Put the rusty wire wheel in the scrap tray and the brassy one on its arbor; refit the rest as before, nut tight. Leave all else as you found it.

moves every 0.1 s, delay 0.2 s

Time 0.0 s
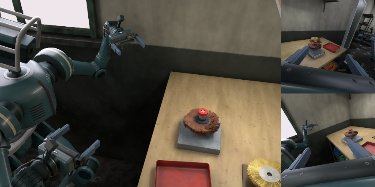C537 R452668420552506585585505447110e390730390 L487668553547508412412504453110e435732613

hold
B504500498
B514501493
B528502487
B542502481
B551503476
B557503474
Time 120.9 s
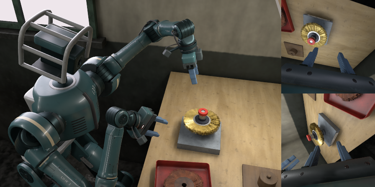C537 R516701462572559537447581474050e458731402 L551676507528596494521500598060e513655572

hold
hold
hold
hold
hold
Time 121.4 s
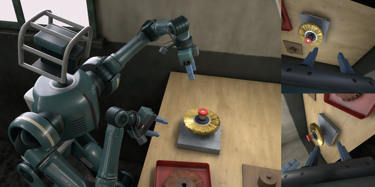C537 R516701462572559537447581474050e458730402 L550675510531595494521500598060e510657578

hold
hold
hold
hold
hold
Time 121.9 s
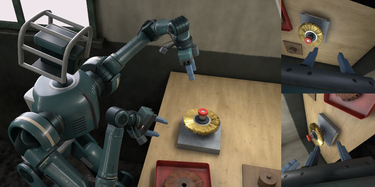C537 R516701462572559537447581474050e458730402 L550675510531595494521500598060e510657578

hold
hold
hold
hold
hold
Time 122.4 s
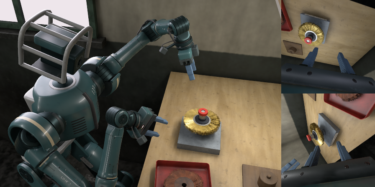C537 R516701462572559537447581474050e458730402 L550675510531595494521500598060e510657578

done
